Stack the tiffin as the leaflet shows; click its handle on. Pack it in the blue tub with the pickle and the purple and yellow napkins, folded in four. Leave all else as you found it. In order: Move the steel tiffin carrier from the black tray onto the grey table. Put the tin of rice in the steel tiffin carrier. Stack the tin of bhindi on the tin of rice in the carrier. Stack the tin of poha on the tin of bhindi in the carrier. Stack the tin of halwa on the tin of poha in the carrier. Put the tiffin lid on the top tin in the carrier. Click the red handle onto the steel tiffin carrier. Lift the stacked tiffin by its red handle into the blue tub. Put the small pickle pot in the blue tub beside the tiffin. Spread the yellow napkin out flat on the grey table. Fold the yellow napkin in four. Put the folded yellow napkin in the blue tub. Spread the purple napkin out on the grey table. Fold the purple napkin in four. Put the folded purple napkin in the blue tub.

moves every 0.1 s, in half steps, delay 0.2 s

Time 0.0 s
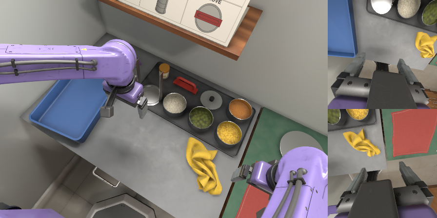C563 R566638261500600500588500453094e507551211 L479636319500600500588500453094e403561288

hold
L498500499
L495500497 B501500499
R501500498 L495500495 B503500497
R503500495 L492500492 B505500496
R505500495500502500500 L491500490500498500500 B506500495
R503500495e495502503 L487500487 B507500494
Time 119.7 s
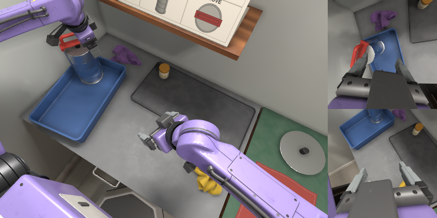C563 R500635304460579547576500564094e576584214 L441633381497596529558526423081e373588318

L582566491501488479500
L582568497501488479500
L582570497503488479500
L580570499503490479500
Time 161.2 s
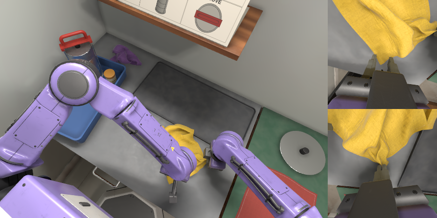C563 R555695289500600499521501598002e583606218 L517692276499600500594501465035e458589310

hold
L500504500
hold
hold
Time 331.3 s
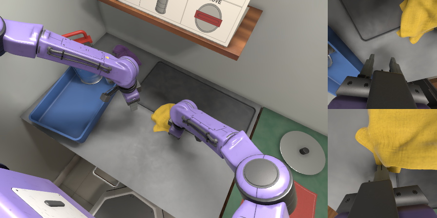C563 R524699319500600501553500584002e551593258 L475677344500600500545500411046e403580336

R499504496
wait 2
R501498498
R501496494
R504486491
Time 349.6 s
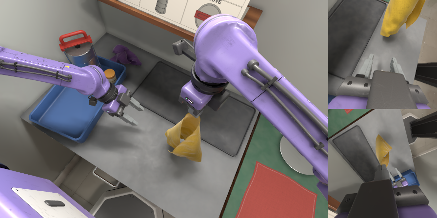C563 R524606301500600500429500430001e574566235 L485661323561577480469501405051e374586326

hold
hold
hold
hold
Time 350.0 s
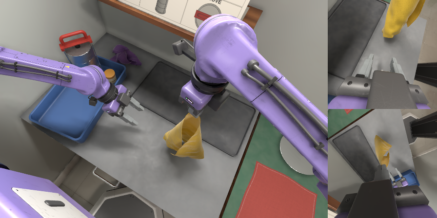C563 R524606301500600500429500430001e574566235 L485661323561577480469501405051e374586326

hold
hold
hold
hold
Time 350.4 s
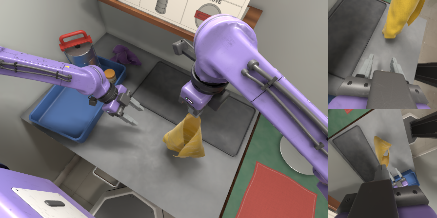C563 R524606301500600500429500430001e574566235 L485661323561577480469501405051e374586326

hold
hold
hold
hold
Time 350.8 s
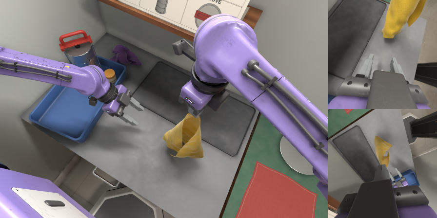C563 R524606301500600500429500430001e574566235 L485661323561577480469501405051e374586326

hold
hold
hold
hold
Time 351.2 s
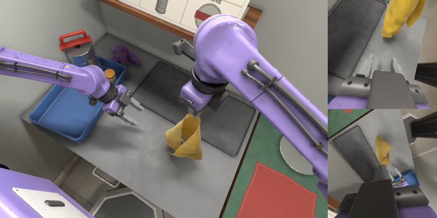C563 R524606301500600500429500430001e574566235 L485661323561577480469501405051e374586326

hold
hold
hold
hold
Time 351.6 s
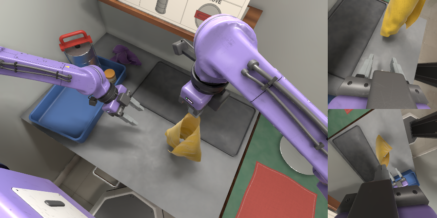C563 R524606301500600500429500430001e574566235 L485661323561577480469501405051e374586326

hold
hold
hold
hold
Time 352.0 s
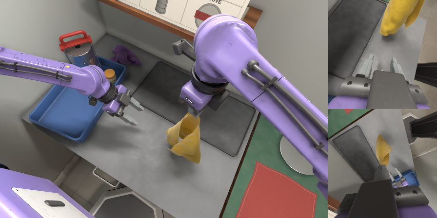C563 R524606301500600500429500430001e574566235 L485661323561577480469501405051e374586326

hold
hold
L503500497500502498493
L506500492497504495500
L514500482494508491497
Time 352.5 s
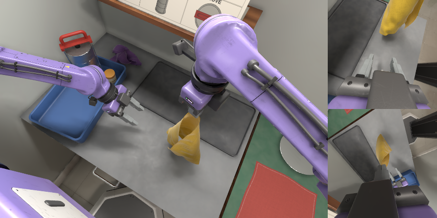C563 R524606301500600500429500430001e574566235 L485661323561577480469501405050e374586326

L521500475493512487500
L527500469492516483500
L530502464489518480500
L533502459489518478500
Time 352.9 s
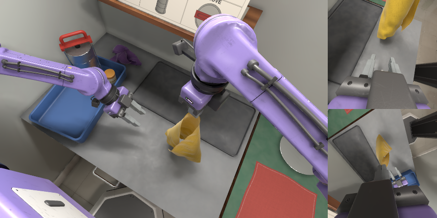C563 R524606301500600500429500430001e574566235 L487661320564573475464499407041e375587327

L533500459486518477500
L533500459488520476500
L533500459486520477500
L533500459489520478500
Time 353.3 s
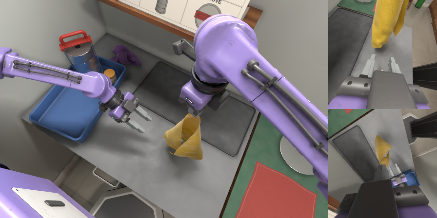C563 R524606301500600500429500430001e574566235 L493662314569563463454498411041e379591328

L531500460489520478500
L530500460489518480500
L525500465490516482500
L521500475492512485500
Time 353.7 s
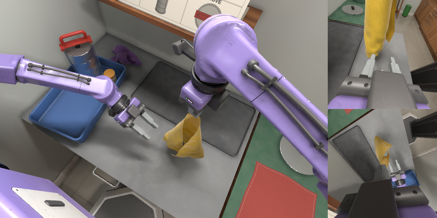C563 R524606301500600500429500430001e574566235 L498662307571551451444499417041e383598329

L514500482493508489500
hold
hold
hold
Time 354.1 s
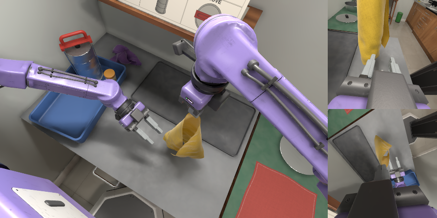C563 R524606301500600500429500430001e574566235 L502662303571543444438500421041e386603328

hold
hold
hold
hold
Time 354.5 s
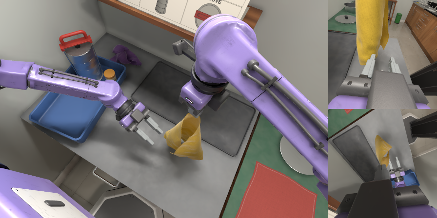C563 R524606301500600500429500430001e574566235 L502662303571542444438500421041e386604328

hold
hold
hold
hold
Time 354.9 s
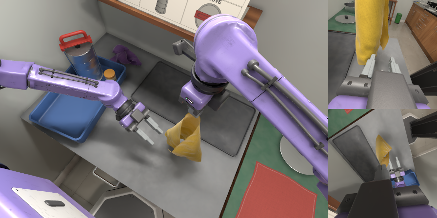C563 R524606301500600500429500430001e574566235 L502662303571542444438500421041e386604328

hold
hold
hold
hold
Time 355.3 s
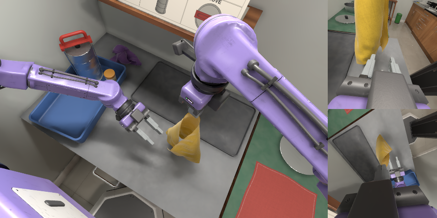C563 R524606301500600500429500430001e574566235 L502662303571542444438500421041e386604328

hold
hold
L505498497500506500493
L511498493500510500500
L520498489502518500493e535512508
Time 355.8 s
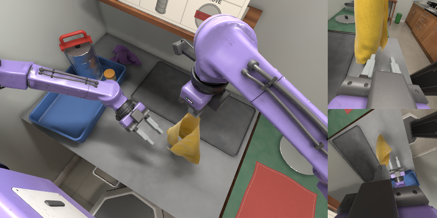C563 R524606301500600500429500430001e574566235 L502662303571542444438500421041e386604328

L528500487502522500500
L531500484500524500500
L529502483500520500500
L526506479
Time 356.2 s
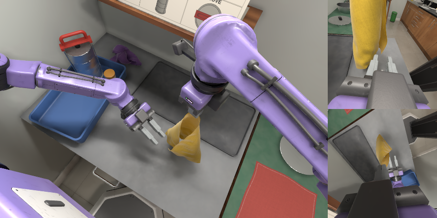C563 R524606301500600500429500430001e574566235 L504662301567542438432500427026e391605330

L523512476500506500500
L521514476
L519514477
L521514476
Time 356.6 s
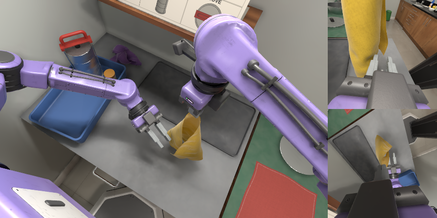C563 R524606301500600500429500430001e574566235 L509663298561542433426500433026e398607331

L519514477
L518512479
L513510485
L508506492
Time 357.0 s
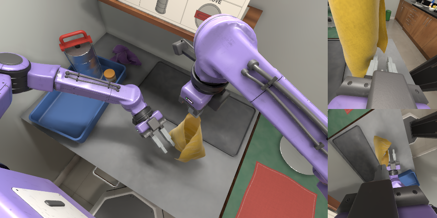C563 R524606301500600500429500430001e574566235 L513665294560542432425500433026e402609331

hold
hold
hold
hold
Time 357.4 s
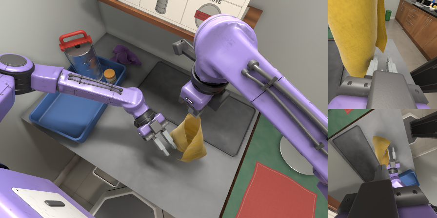C563 R524606301500600500429500430001e574566235 L514666292561542432425500433026e404610331

hold
hold
hold
hold
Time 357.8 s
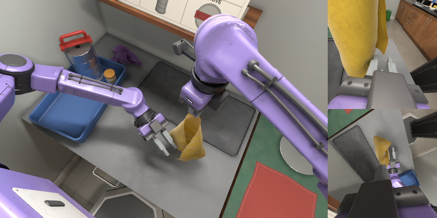C563 R524606301500600500429500430001e574566235 L514666292561542432426500433026e404610331

hold
hold
hold
hold
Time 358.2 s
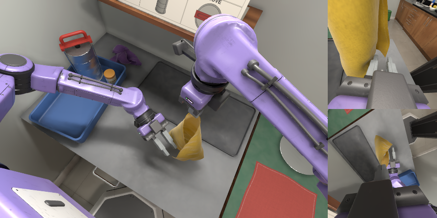C563 R524606301500600500429500430001e574566235 L514666292561542432426500433026e404610331

hold
hold
hold
hold
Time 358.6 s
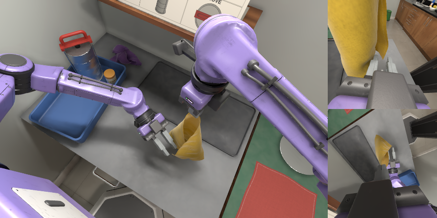C563 R524606301500600500429500430001e574566235 L514666292561542432426500433026e404610331

hold
L500496498
L497492497
L497488495
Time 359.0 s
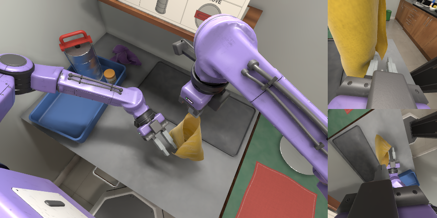C563 R524606301500600500429500430001e574566235 L514666292561542432426500433026e404610331

L495484495
L495482495
L495480495500500500504
L498482492
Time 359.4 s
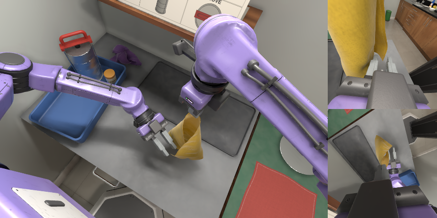C563 R524606301500600500429500430001e574566235 L514664292561542433426500433026e403609331

L502482493
L504484493
L506484492
L508484492
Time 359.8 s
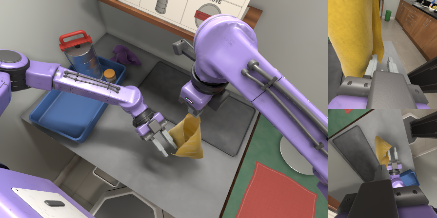C563 R524606301500600500429500430001e574566235 L513661291561542433426500433030e402607331

L508484492
L507488494
L505490495
hold
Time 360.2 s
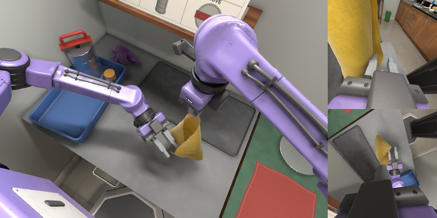C563 R524606301500600500429500430001e574566235 L515659290561542433426500433030e403606332

hold
hold
hold
hold
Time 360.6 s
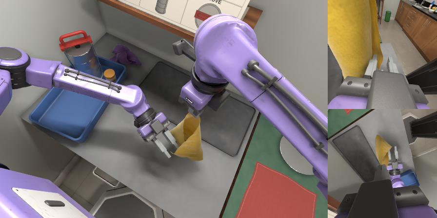C563 R524606301500600500429500430001e574566235 L515658289561542433426500433030e403605332

hold
hold
hold
hold
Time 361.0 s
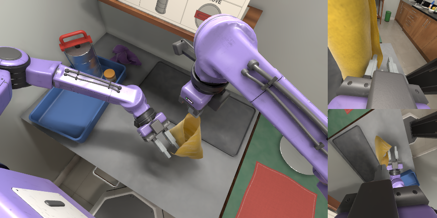C563 R524606301500600500429500430001e574566235 L515658289561542432426500433030e403605332

hold
hold
L500500500500500500497
L500500500500496500500
L501500498500490500500
